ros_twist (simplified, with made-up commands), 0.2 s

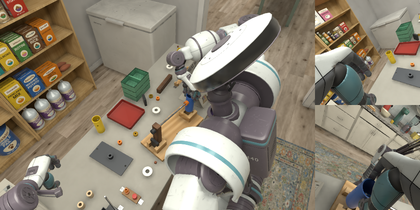R 322 -309 994, 1 6 -100, -98 21 0, 28, tips 22 24 153, 22 89 155, 9 55 79. L 532 435 1151, 15 -15 -98, -77 60 -21, 47, tips 21 -24 153, 33 -91 155, 9 -92 155. Base. Camera -5 470 1907, 39 -52 -76, -84 -54 -6

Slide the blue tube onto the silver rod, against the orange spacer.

right_twist: {linear: {x: 0.004, y: 0.025, z: 0.000}, angular: {x: 0.00, y: 0.00, z: 0.00}}
right_gripper: {position: 0.013}
right_thumb: {thumb_x: 0.000, thumb_y: 0.000, thumb_z: 0.000}
right_index: {index_x: 0.000, index_y: 0.000, index_z: 0.000}
right_middle: {middle_x: 0.000, middle_y: 0.000, middle_z: 0.000}
left_twist: {linear: {x: 0.000, y: 0.000, z: 0.000}, angular: {x: 0.00, y: 0.00, z: 0.00}}
left_gripper: {position: 0.047}
left_thumb: {thumb_x: 0.000, thumb_y: 0.000, thumb_z: 0.000}
left_index: {index_x: 0.000, index_y: 0.000, index_z: 0.000}
left_middle: {middle_x: 0.000, middle_y: 0.000, middle_z: 0.000}
cmd_vel: {linear: {x: 0.000, y: 0.000}, angular: {z: 0.00}}
